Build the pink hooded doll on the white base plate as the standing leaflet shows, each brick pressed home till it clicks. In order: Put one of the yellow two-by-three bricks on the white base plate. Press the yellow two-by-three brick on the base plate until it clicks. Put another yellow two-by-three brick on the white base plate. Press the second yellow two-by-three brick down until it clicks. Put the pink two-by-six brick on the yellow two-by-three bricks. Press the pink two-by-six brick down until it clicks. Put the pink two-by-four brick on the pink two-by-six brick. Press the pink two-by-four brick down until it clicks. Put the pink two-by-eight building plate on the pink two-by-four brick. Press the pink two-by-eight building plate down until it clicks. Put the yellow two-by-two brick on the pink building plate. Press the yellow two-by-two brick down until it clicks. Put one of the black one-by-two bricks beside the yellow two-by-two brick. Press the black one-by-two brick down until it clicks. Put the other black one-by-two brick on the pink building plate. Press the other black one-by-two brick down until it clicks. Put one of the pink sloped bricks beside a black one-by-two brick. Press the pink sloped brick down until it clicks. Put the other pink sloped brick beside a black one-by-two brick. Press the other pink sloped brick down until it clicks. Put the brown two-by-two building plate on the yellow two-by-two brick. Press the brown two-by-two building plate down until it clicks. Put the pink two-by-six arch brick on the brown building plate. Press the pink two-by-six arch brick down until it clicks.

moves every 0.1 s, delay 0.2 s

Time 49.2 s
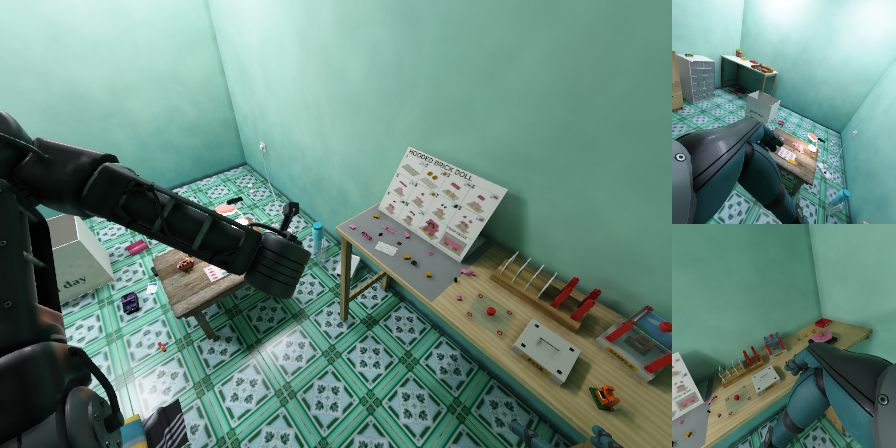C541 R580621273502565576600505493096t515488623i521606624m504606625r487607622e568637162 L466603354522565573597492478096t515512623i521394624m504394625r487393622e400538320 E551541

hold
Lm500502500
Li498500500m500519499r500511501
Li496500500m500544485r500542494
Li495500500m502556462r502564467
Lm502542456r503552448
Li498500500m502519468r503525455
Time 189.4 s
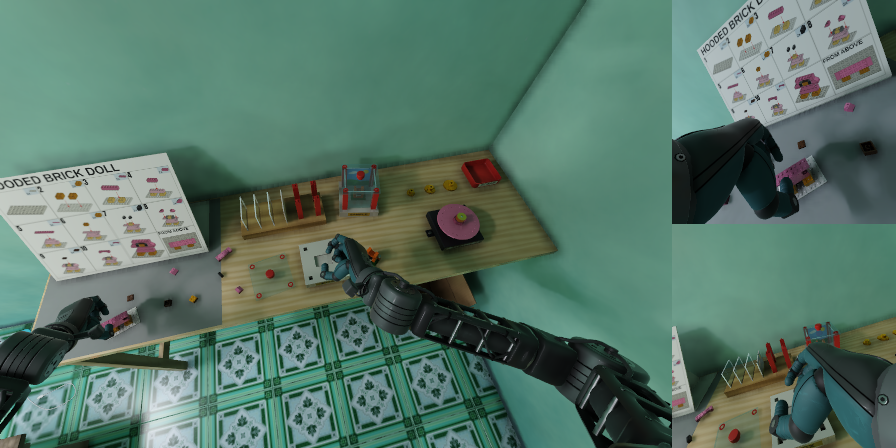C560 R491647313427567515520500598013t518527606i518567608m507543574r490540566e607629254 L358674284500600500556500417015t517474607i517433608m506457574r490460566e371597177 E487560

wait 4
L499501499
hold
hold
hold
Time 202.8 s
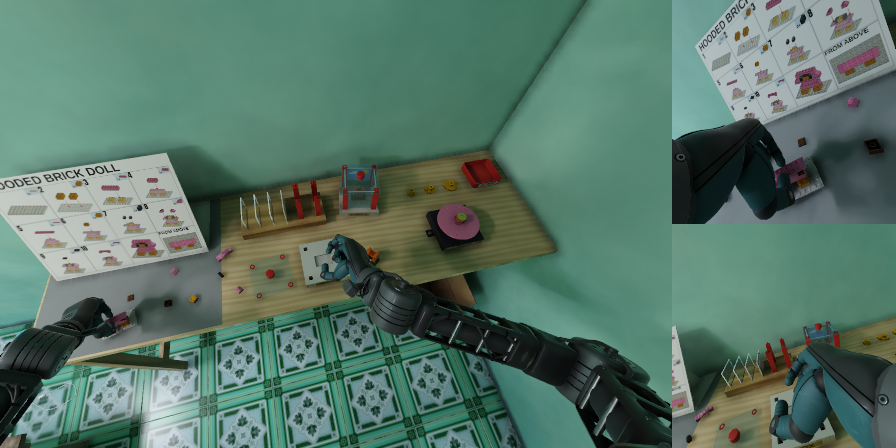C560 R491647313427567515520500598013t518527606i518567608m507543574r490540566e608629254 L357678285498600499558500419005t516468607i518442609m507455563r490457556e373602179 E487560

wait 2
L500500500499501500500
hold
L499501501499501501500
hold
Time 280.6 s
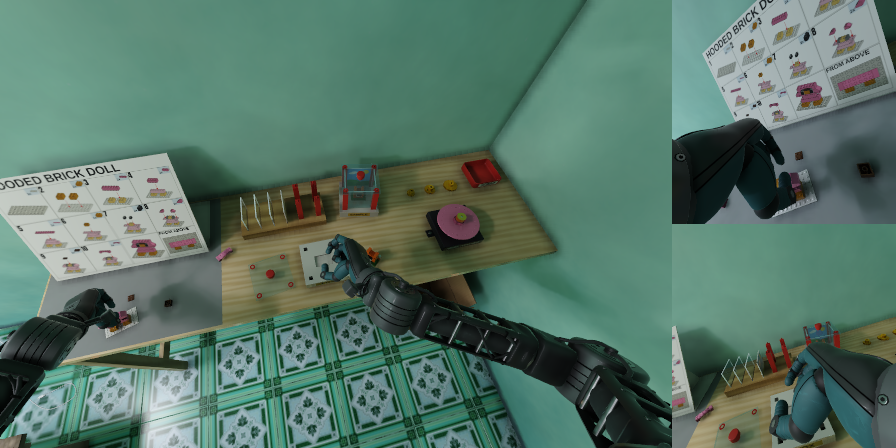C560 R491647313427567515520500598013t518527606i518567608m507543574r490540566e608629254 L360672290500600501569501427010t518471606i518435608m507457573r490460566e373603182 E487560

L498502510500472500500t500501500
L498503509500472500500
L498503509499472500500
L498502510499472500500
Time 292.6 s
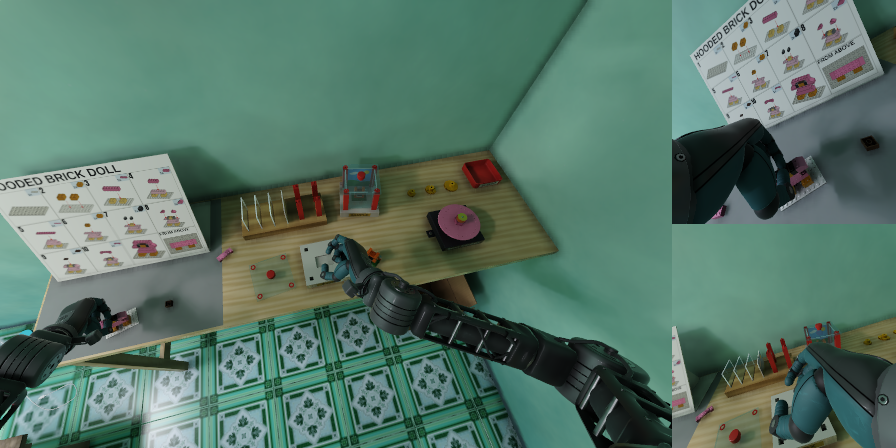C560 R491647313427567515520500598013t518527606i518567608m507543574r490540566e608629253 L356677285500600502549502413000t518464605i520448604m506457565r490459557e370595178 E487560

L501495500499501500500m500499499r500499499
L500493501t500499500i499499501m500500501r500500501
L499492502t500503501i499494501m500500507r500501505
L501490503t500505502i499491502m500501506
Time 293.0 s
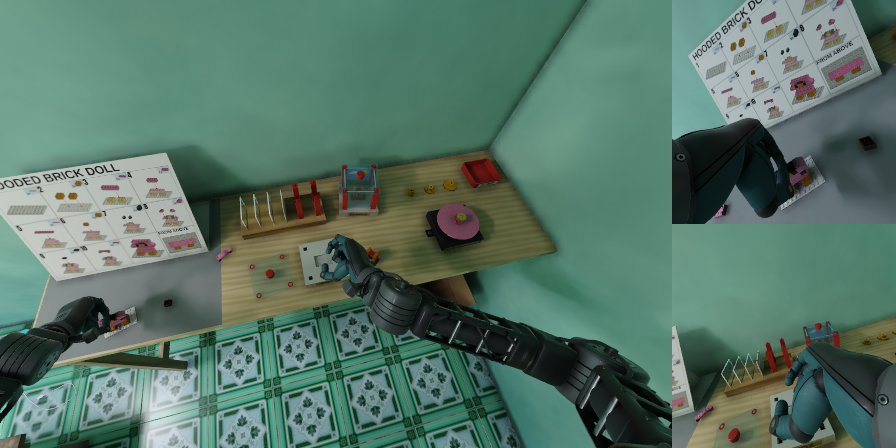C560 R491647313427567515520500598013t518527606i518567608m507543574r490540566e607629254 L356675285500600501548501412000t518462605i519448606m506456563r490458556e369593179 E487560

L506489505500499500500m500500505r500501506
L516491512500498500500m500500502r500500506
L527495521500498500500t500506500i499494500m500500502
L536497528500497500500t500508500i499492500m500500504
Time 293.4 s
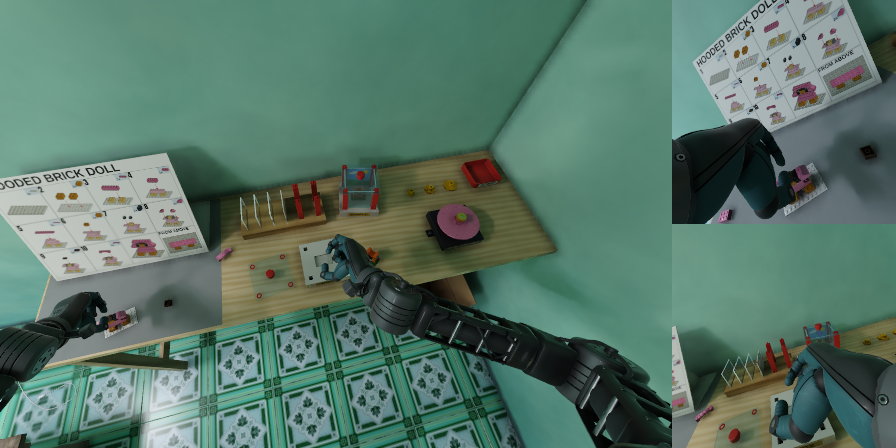C560 R491647313427567515520500598013t518527606i518567608m507543574r490540566e608629254 L359670288500600501549501413003t518467606i518440608m506457570r490460564e370594180 E487560

L541497531500496500500t499507500
L542498533500496500500
L542500533499497500500
L542502533499497500500
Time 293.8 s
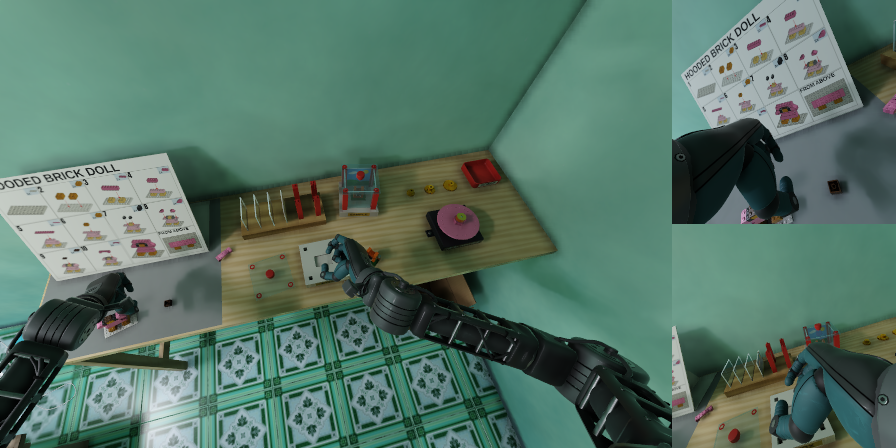C560 R491647313427567515520500598013t518527606i518567608m507543574r490540566e607629254 L376669301500600501554501416015t517474606i517432608m506457574r490459566e377611190 E487560

L542503533500496500500e523525537
L542504532500496500500
L541506532500497500500
L541509532500497500500
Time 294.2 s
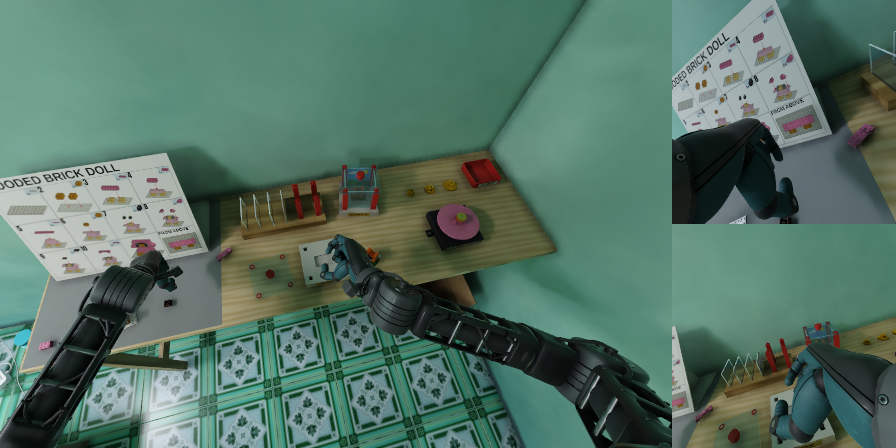C560 R491647313427567515520500598013t518527606i518567608m507543574r490540566e607629254 L394670315500600500559500419015t517474606i517432608m506457574r490459566e387622206 E487560

L540511531500497500500
L534514526500497500500
L526517520500498500500
L514518511
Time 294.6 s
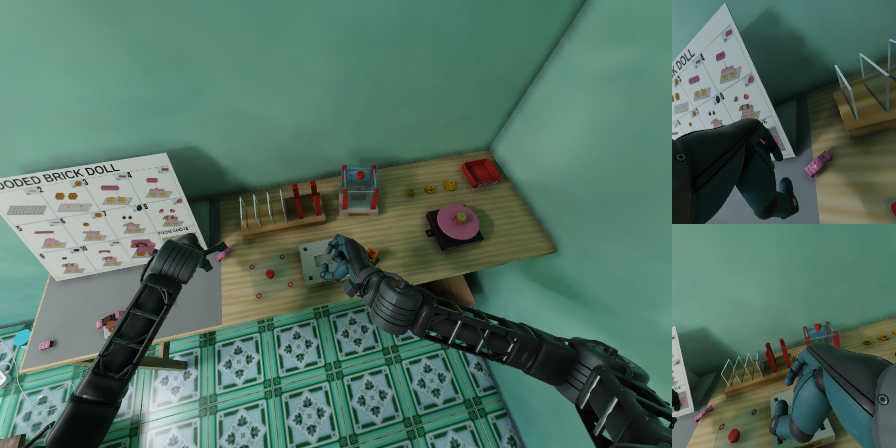C560 R491647313427567515520500598013t518527606i518567608m507543574r490540566e607629254 L410675328500600499562499422015t517474606i517432608m506457574r490459566e400629221 E487560

L505517503500499500500
L500510500
hold
hold
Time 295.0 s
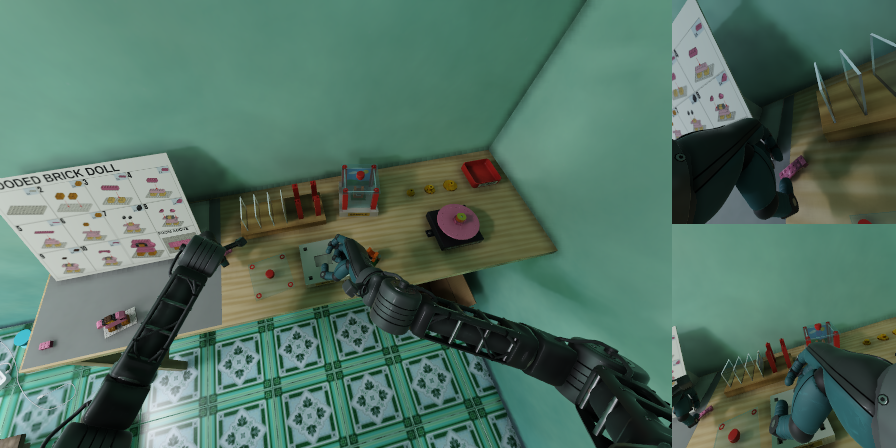C560 R491647313427567515520500598013t518527606i518567608m507543574r490540566e607629254 L414682331500600499564499423015t517474606i517432608m506457574r490459566e405630224 E487560

L499500500
hold
hold
hold
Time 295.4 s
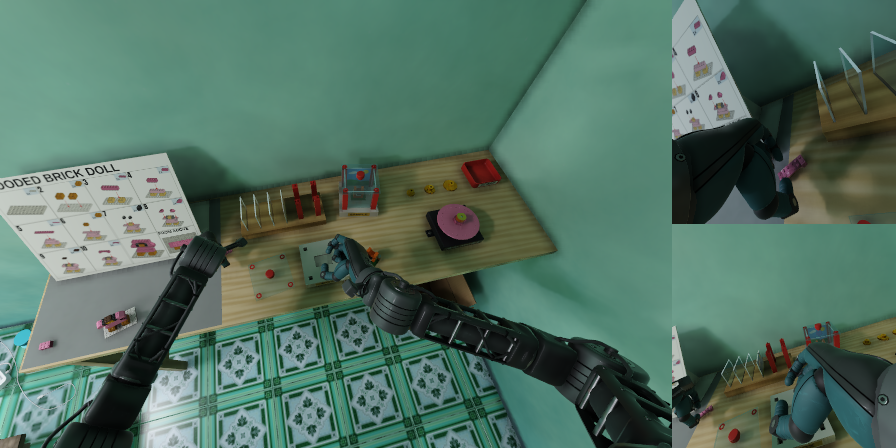C560 R491647313427567515520500598013t518527606i518567608m507543574r490540566e607629254 L414682331500600499564499423015t517474606i517432608m506457574r490459566e405630224 E487560

L499500499
hold
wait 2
L500503502501500500500
L499506504
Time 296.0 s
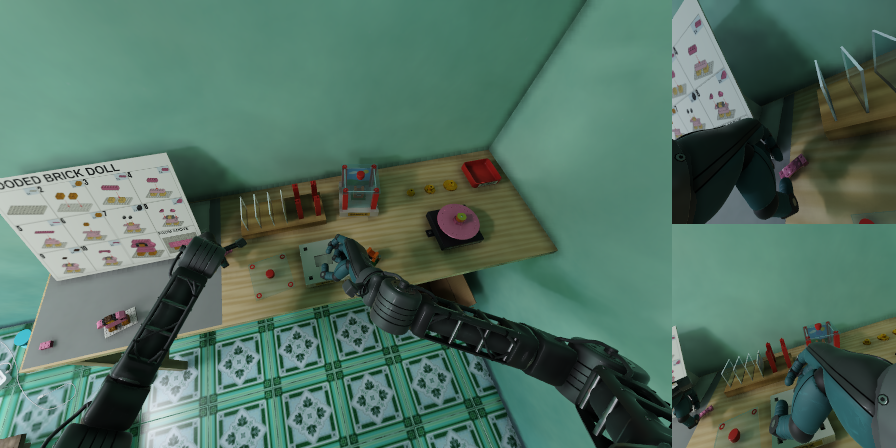C560 R491647313427567515520500598013t518527606i518567608m507543574r490540566e608629254 L414682331500600499564499423015t517474606i517432608m506457574r490459566e405630224 E487560

L499508503
L499509503
L499510501
L500509500
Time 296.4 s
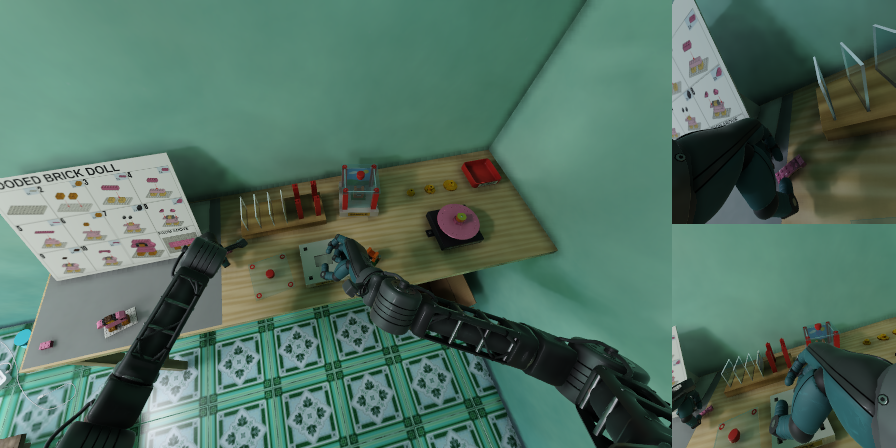C560 R491647313427567515520500598013t518527606i518567608m507543574r490540566e607629254 L413685333501600500564500423015t517474606i517432608m506457574r490459566e406631225 E487560

L501507500
L500505500
L500503500
hold
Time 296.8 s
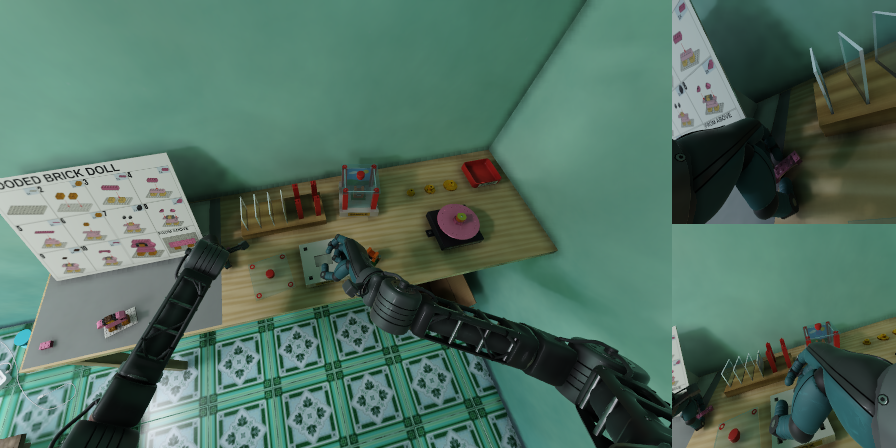C560 R491647313427567515520500598013t518527606i518567608m507543574r490540566e607629254 L413688333500600500564500423015t517474606i517432608m506457574r490459566e407631225 E487560

hold
L500497499e496497500
L500493500t501495500i500504501
L500493501i500505500
Li500505500
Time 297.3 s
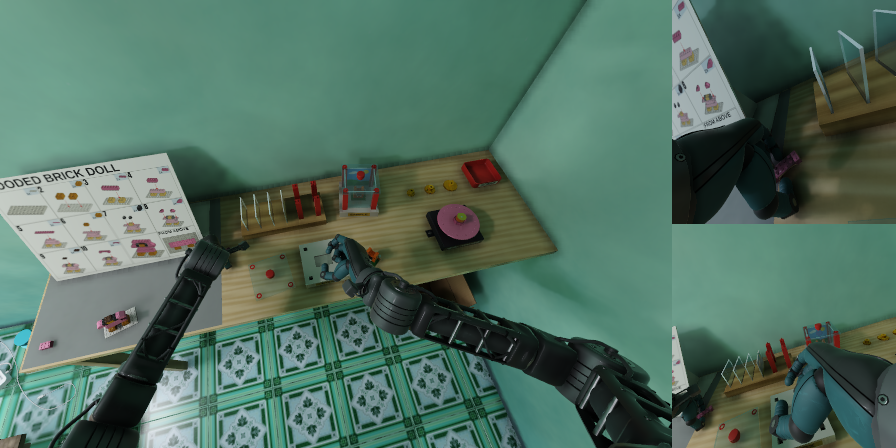C560 R491647313427567515520500598013t518527606i518567608m507543574r490540566e608629254 L413687332500600500563500423015t517474606i517432608m506457574r490459566e406630225 E487560

Lt500498500i501505500
Lt500499500i501505500
L499500500t500498500i501505500
Lt500497500i500505500
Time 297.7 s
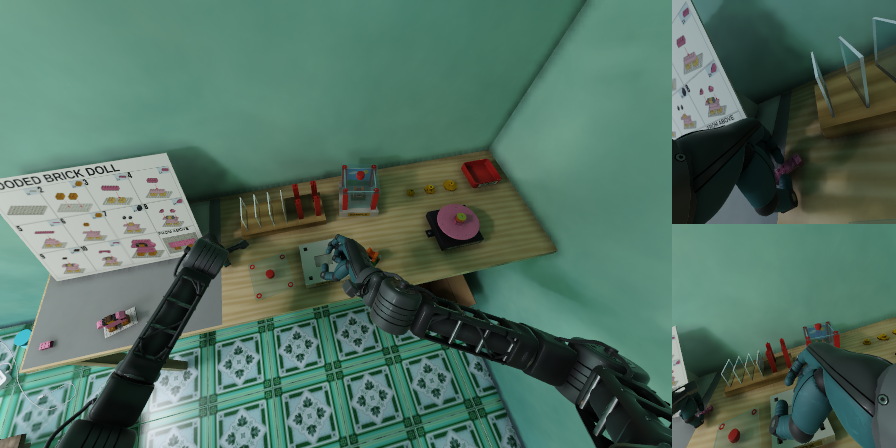C560 R491647313427567515520500598013t518527606i518567608m507543574r490540566e607629254 L414686333500600500564500423007t518469607i518438608m506457574r490459566e406630225 E487560

Lt500496500i500505500
Lt500500499i500502499
Lt500497497i501504497m500500499r500500498
Lt501494496i502506495m500500497r500500497
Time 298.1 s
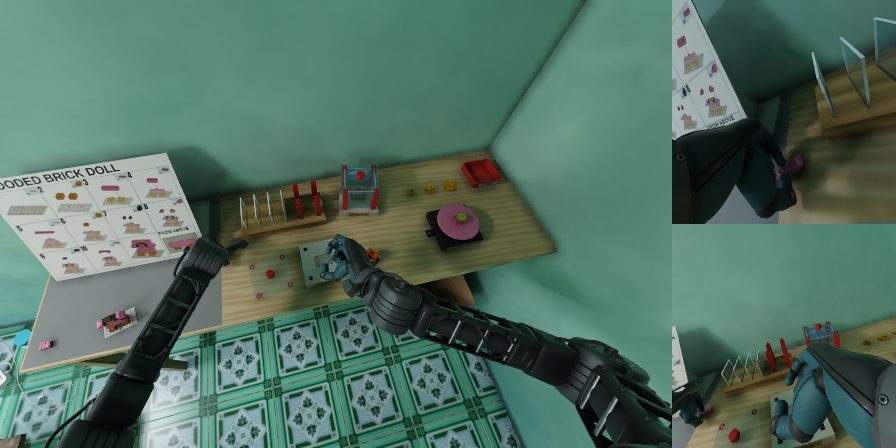C560 R491647313427567515520500598013t518527606i518567608m507543574r490540566e608629254 L413686333500600500564500423004t517468608i518442609m506457574r490459566e406630225 E487560

Lt501493496
Li501507496m500500497r500500497
Lt500494497m500500497r500500497
Lm500500497
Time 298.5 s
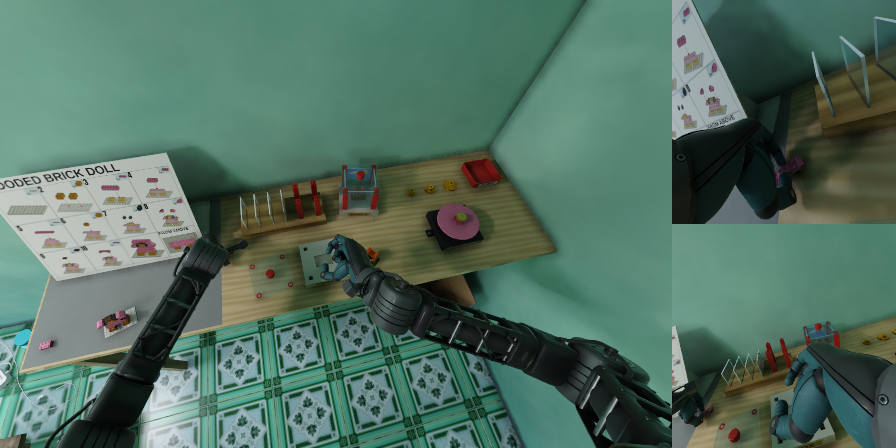C560 R491647313427567515520500598013t518527606i518567608m507543574r490540566e607629254 L413686333500600500564500423004t518468607i519441608m506457571r490459563e406630225 E487560

Lm500500497r500500497
hold
L500499500m500500497r500499497
L500494500
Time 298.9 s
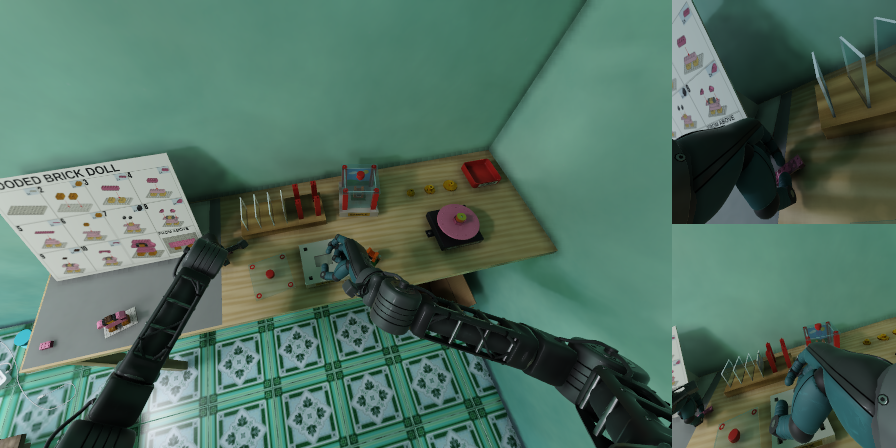C560 R491647313427567515520500598013t518527606i518567608m507543574r490540566e607629254 L413686333500600500564500423004t518468607i518441608m507457568r490459560e406630225 E487560

L499487499
L492481494m500499498r500499498
L483480487500502500500
L474481478500504500500
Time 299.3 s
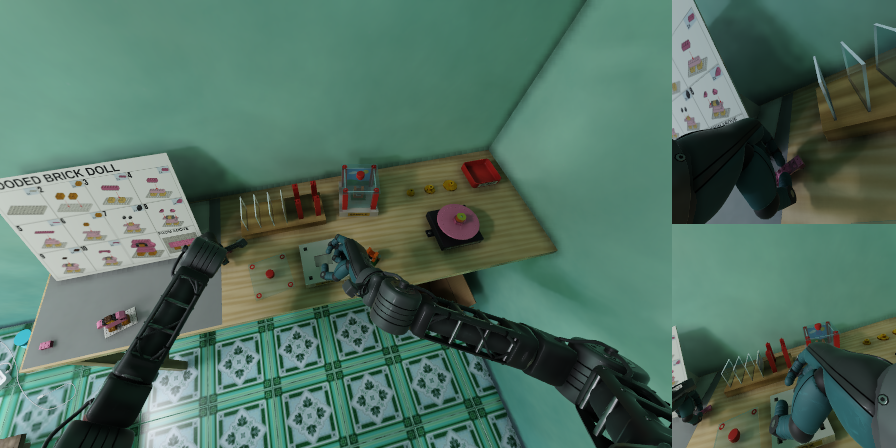C560 R491647313427567515520500598013t518527606i518567608m507543574r490540566e607629254 L413682332500600500564500423004t518468607i518441608m507457565r490458558e404630224 E487560

L467483472499504500500
L463485470499504500500
L462487470499505499500e468481466
L462489469499505499500e468477466
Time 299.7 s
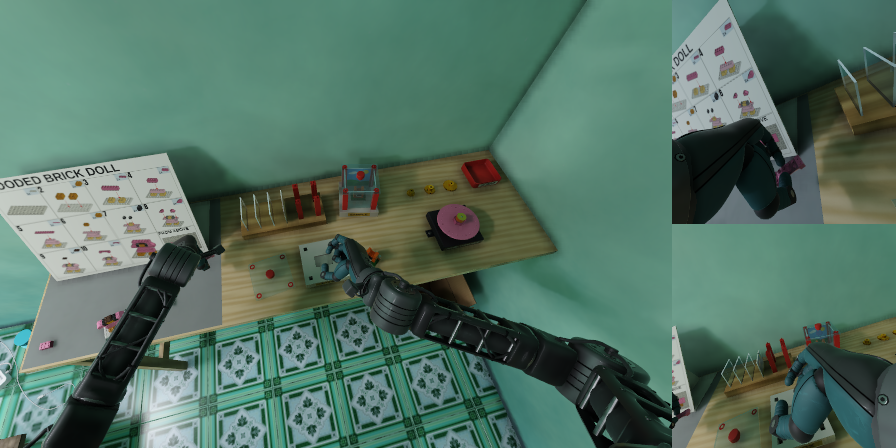C560 R491647313427567515520500598013t518527606i518567608m507543574r490540566e608629254 L401674322500600500560500420004t518468607i518441608m507456564r490458556e392626211 E487560

L461489469499505500500
L462491469500505499500
L462492469500505499500
L461493468499505500500
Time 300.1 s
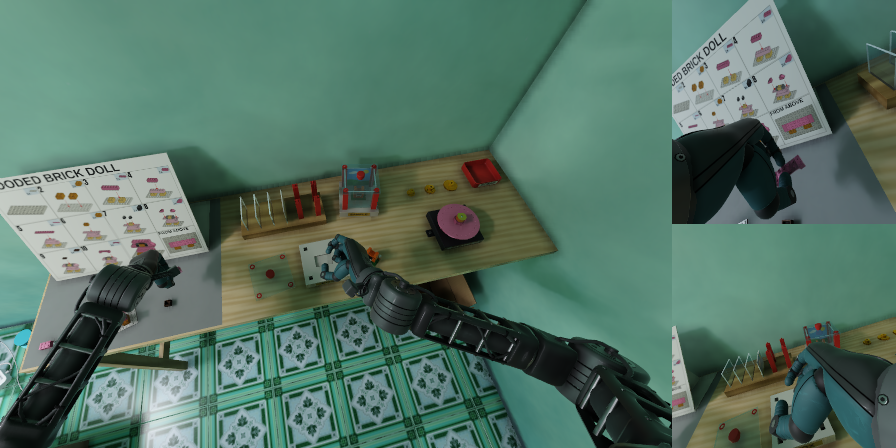C560 R491647313427567515520500598013t518527606i518567608m507543574r490540566e608629254 L384669309500600499553499415004t518468607i518441608m507456564r490458556e379615196 E487560

L460494469499505500500
L460496469499505499500
L462499469499505499500
L468504474500504500500
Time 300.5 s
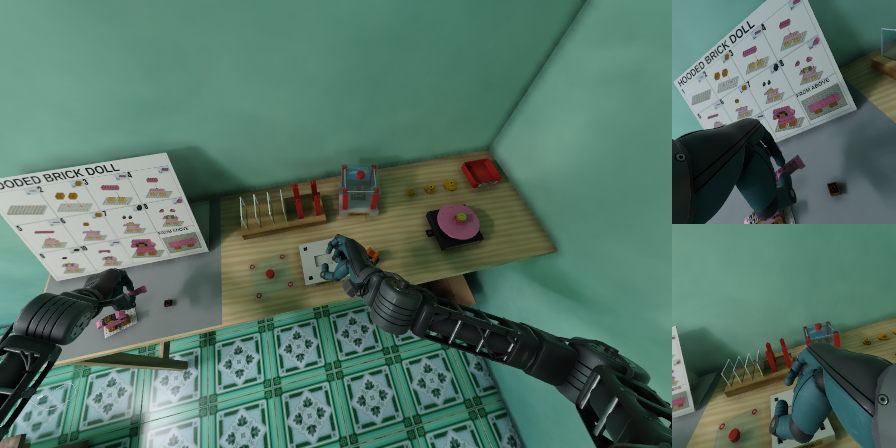C560 R491647313427567515520500598013t518527606i518567608m507543574r490540566e608629254 L368666295501600498546498411004t518468607i518441608m507456564r490458556e370598183 E487560

L476510481500503500500
L487514489
L495515496
L499510499
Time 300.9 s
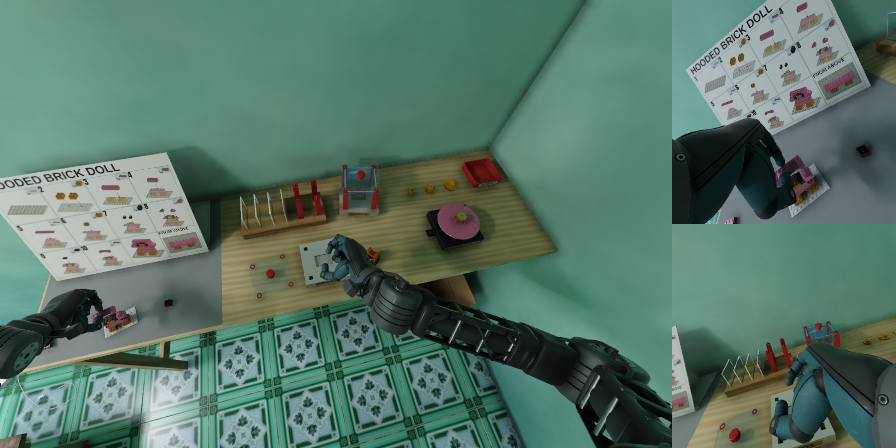C560 R491647313427567515520500598013t518527606i518567608m507543574r490540566e608629254 L355668285501600498541497409004t518468607i518441608m507456564r490458556e368587179 E487560

hold
L500500500
hold
hold
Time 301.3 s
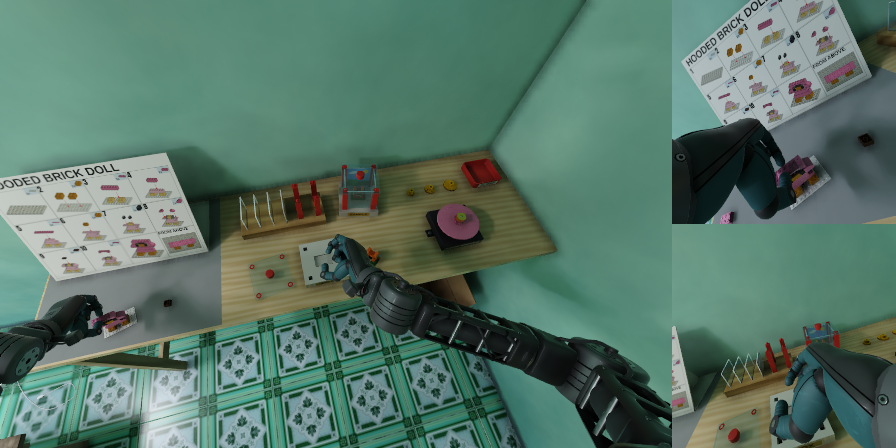C560 R491647313427567515520500598013t518527606i518567608m507543574r490540566e607629254 L354672285501600498541497409004t518468607i518441608m507456564r490458556e368589179 E487560

hold
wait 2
L501500500
hold
hold
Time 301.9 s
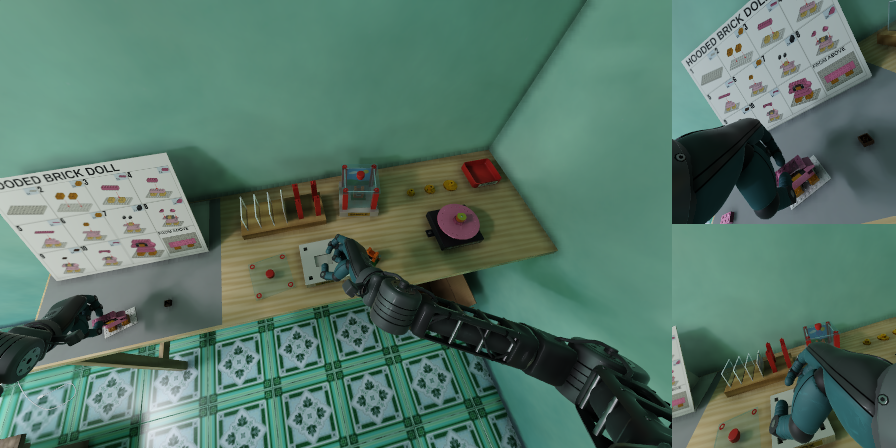C560 R491647313427567515520500598013t518527606i518567608m507543574r490540566e607629254 L355672285501600497541497409004t518468607i518441608m507456564r490458556e368590179 E487560

hold
L500501500500500498500
L500503501501500497500
L499503501501500498500
L499503501
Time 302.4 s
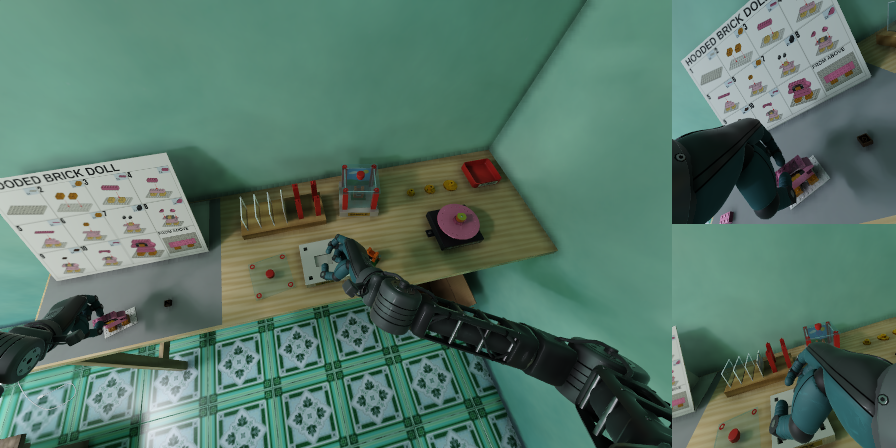C560 R491647313427567515520500598013t518527606i518567608m507543574r490540566e607629254 L355672285503600498541497409004t518468607i518441608m507456564r490458556e368590179 E487560

L499502501
L499502501t499494496m500499499r500499500
L499502501
hold
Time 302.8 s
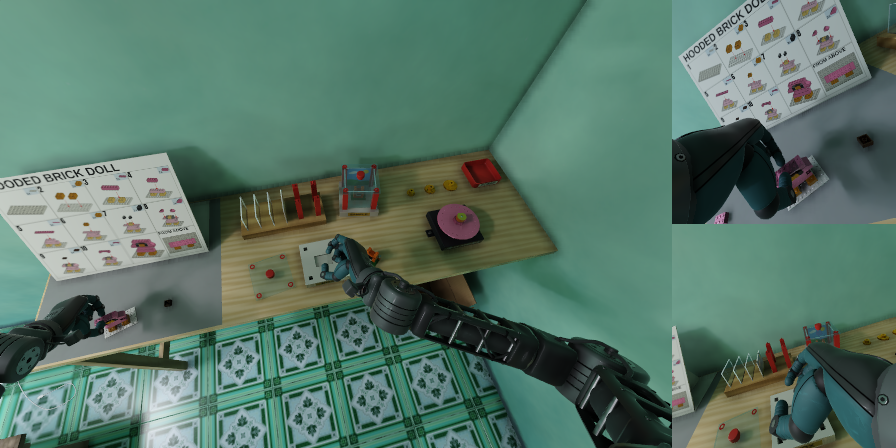C560 R491647313427567515520500598013t518527606i518567608m507543574r490540566e607629254 L355673285504600498541497409004t518468607i518441608m507456564r490458556e369591179 E487560

L499501500
L499501500
L500501500
hold
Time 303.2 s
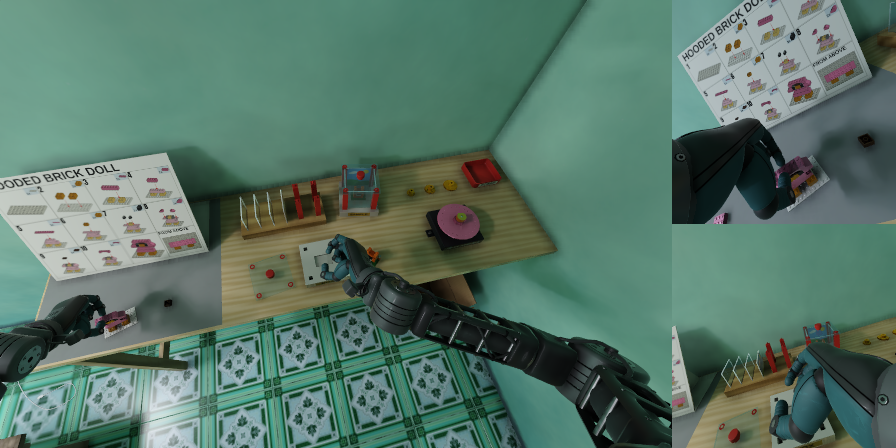C560 R491647313427567515520500598013t518527606i518567608m507543574r490540566e607629254 L354674285504600498541497409005t517467607i518441608m507455563r490457556e369592179 E487560

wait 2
L500500500500499499500
L501500499499496499500
L501500499498494500500
L501500500499496500500
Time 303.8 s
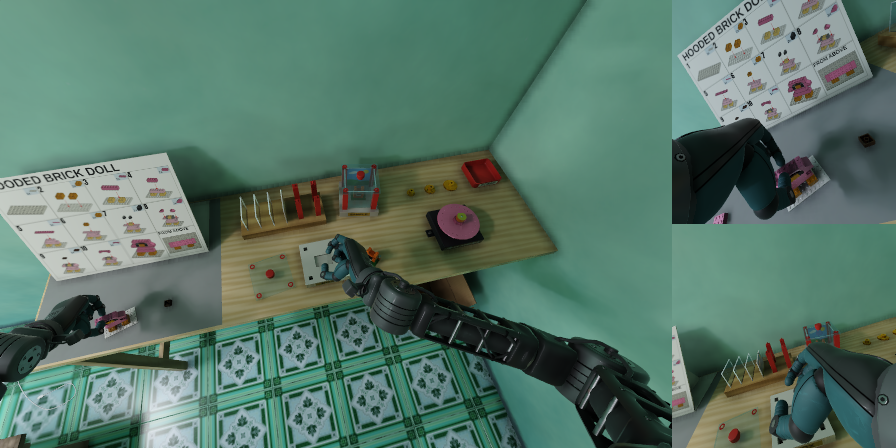C560 R491647313427567515520500598013t518527606i518567608m507543574r490540566e608629254 L354674285505600498542496409005t517467607i518441608m507455563r490457556e369592179 E487560

L500501501
hold
L500502500
hold
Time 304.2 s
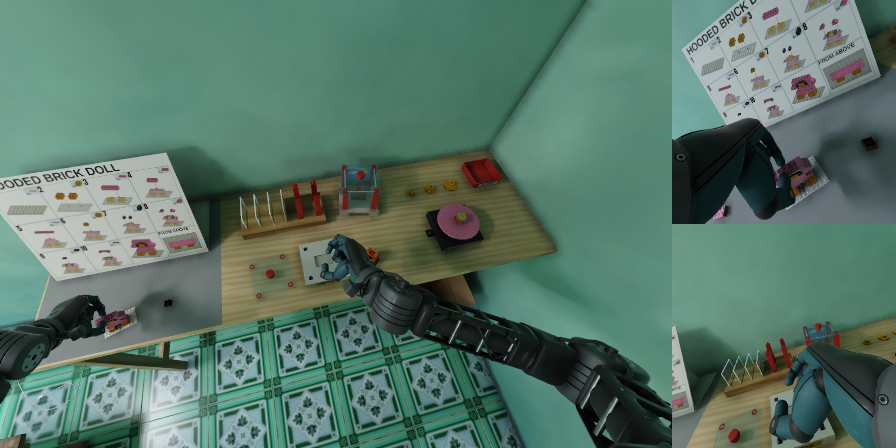C560 R491647313427567515520500598013t518527606i518567608m507543574r490540566e607629254 L355674285505600497547495412005t517467607i518441608m507455563r490457556e369593180 E487560

L500502499
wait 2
L500501500
L500500500500499500500
L500499500
L500499500500499500500
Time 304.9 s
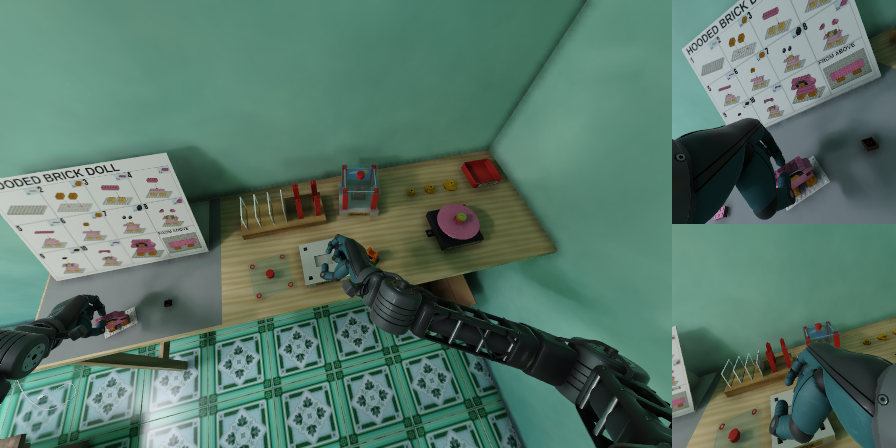C560 R491647313427567515520500598013t518527606i518567608m507543574r490540566e608629254 L355674285505600497547495412005t517467607i518441608m507455563r490457556e369593180 E487560

L499500500
L500501500
L500502499
L501503499
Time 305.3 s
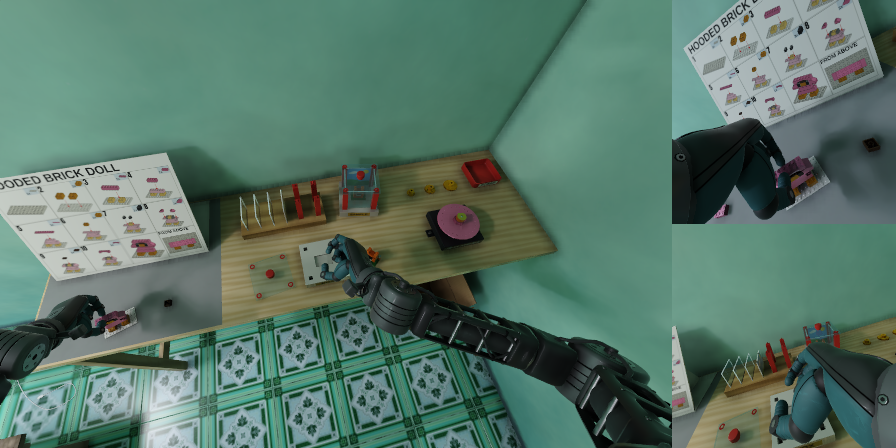C560 R491647313427567515520500598013t518527606i518567608m507543574r490540566e607629254 L354674285505600497548495412005t517467607i518441608m507455563r490457556e369594180 E487560

L501502499
L500500500t500496498i501506498
Lt500499499i500502499
Lt500501500i500499500
Lt500504500i500497500
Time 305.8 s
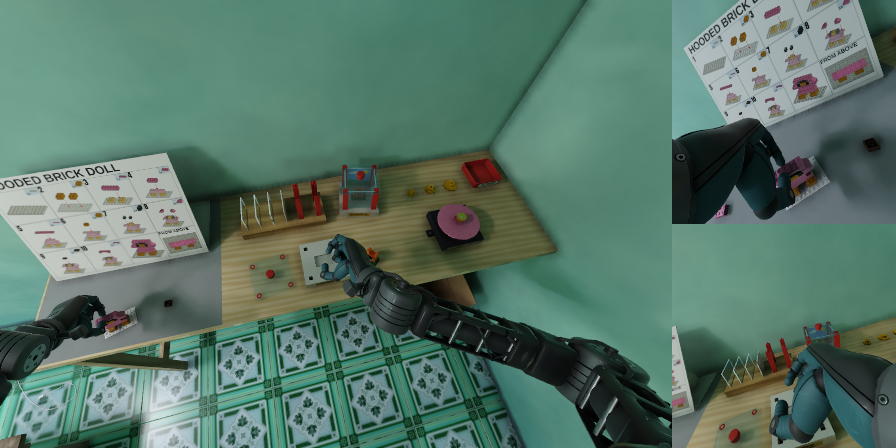C560 R491647313427567515520500598013t518527606i518567608m507543574r490540566e608629254 L354674285505600497548495412005t517467607i518441608m507455563r490457556e369594180 E487560

Lt500505500i500495500
Lt500503500i499495500m500501503r500501503
Lm500502507r500501505
Lt501499500m500502507r500501505
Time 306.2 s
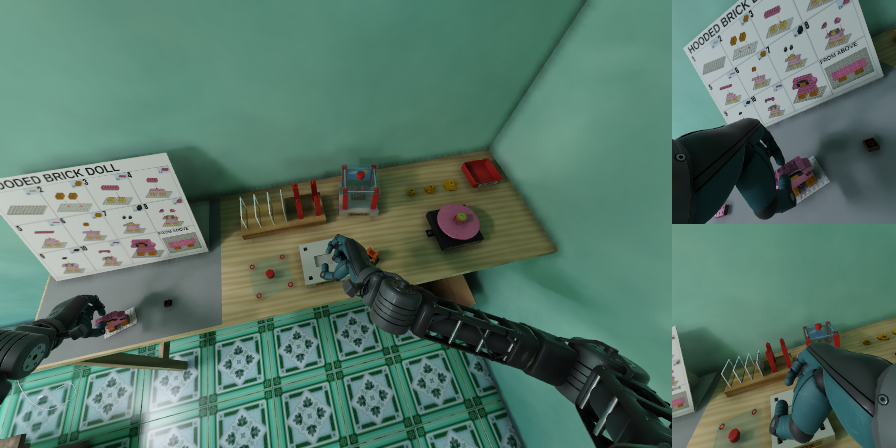C560 R491647313427567515520500598013t518527606i518567608m507543574r490540566e607629254 L354674285505600497548495412010t517471607i518437608m507455563r490457556e369594180 E487560

Lm500501507r500501505
Lm500500505r500501504
Lr500502504
L501498500
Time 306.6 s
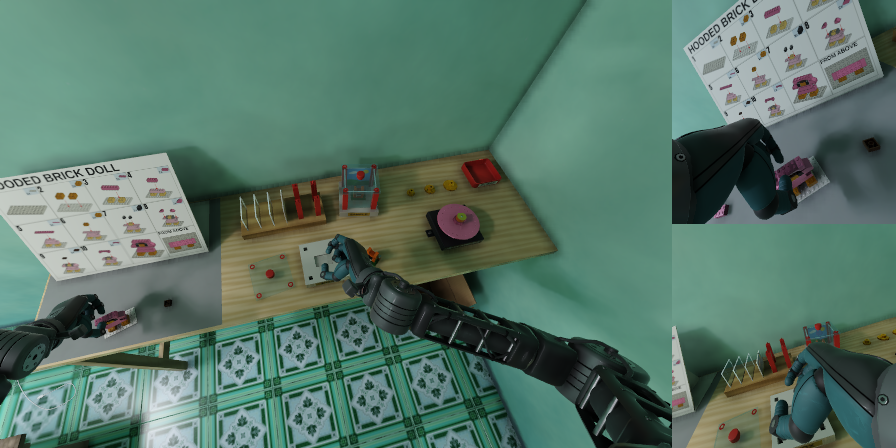C560 R491647313427567515520500598013t518527606i518567608m507543574r490540566e607629254 L354674285505600497548495412010t517471607i517435608m507457571r490458562e369594180 E487560

L502497500t500495500i501506500m500499501r500501502
L503496500501499502500
L503496500502499503500
L503498500502499503500i500504500
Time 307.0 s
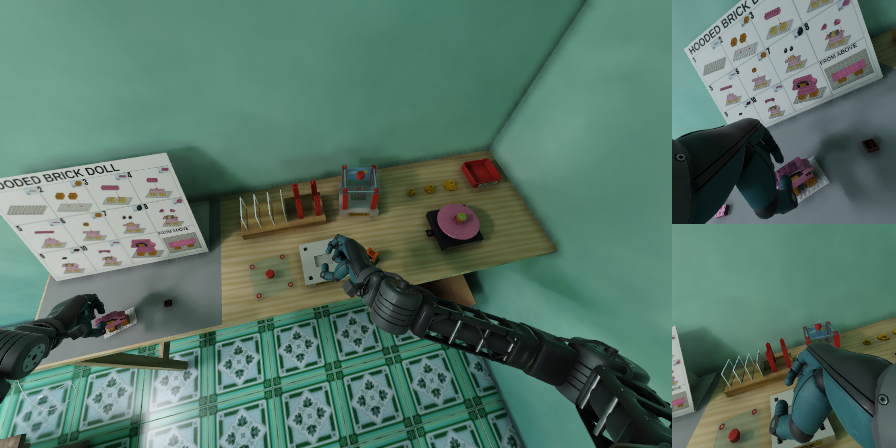C560 R491647313427567515520500598013t518527606i518567608m507543574r490540566e607629254 L355673285505600498548496412007t518469607i518438608m507457574r490460566e369593179 E487560

L502500500502499503500t500499500e500498499
L501501500t500499500
L500503500t500500499i500501499
L500508498t500499499i500503498m500500499r500500499
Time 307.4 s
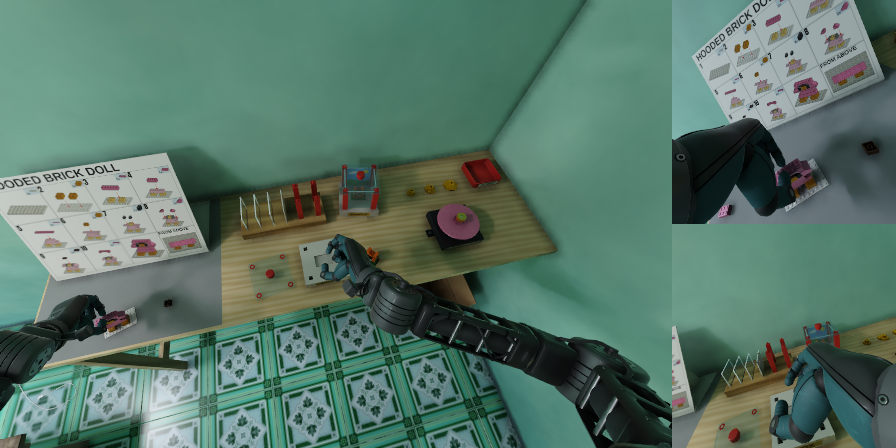C560 R491647313427567515520500598013t518527606i518567608m507543574r490540566e608629254 L356672285500600501550501413001t518465607i518442609m507456574r490460566e369592178 E487560

L501510497t500498500i500500499m499500500r500499500
L502511496t500499500i500501500
L503514494t501496498i501504500m500500498r500500498
L504517493t501494497i501506499m500500497r500500497
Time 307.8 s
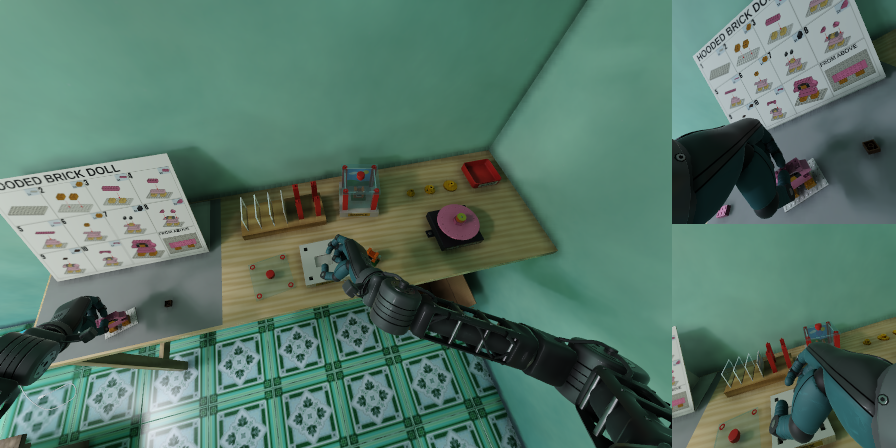C560 R491647313427567515520500598013t518527606i518567608m507543574r490540566e608629253 L356675285500600502550501413000t517465606i519444606m506456574r490460566e370594178 E487560

L505519492
L505519493m500500497r500500497
Lm500500497r500500497
hold
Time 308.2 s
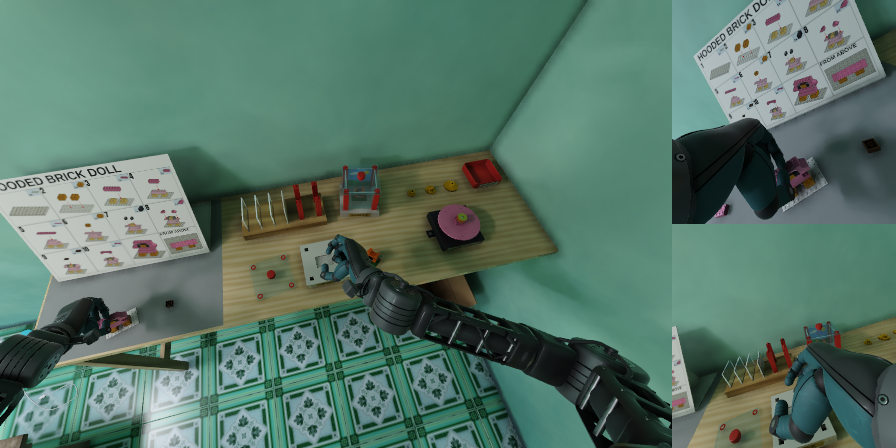C560 R491648313427567515520500598013t518527606i518567608m507543574r490540566e608629253 L356675285500600503550503413000t518464604i520447603m506456571r490459563e370594178 E487560

Lm500500497r500500497
L504518493
L504514494m500500497r500499497
L503510495
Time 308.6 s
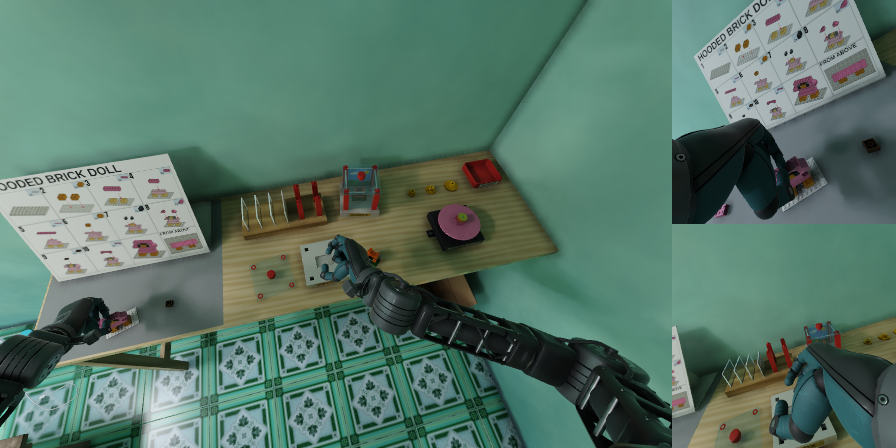C560 R491648313427567515520500598013t518527606i518567608m507543574r490540566e608629253 L356675285500600503550503413000t518464604i520447603m506456567r490459559e370594178 E487560

L502506497m500500497r500499498
L501502498498500500500
L500499499t501496499i500501502m500499498r500499499
L499495501t500497499
